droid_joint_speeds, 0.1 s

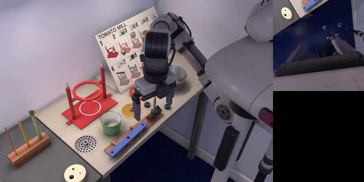R joints -4 116 -51 117 -47 107 -42, 319 296 1194, 0 0 -100, 0 -100 0, 110. Torso joints 627. Base. Camera -162 685 1802, 62 -42 -66, -56 -83 0

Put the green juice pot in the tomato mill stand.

[0.00, 0.01, 0.01, 0.01, 0.01, 0.00, 0.02, 0.00, 0.000, 0.010, 0.040, 0.00]
